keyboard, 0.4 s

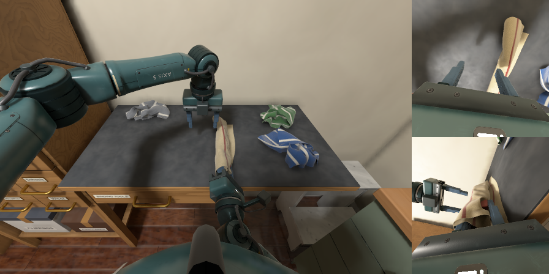R 56 392 324, 0 1 100, 53 85 -1, 35. L -10 342 445, -1 99 13, 100 1 -1, 70. Base. Head 0 42. Camera 1290, 0 67 74, 100 0 0

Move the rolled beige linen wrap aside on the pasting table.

R> d5 j15 x9 L> d28 f3 s13 k1
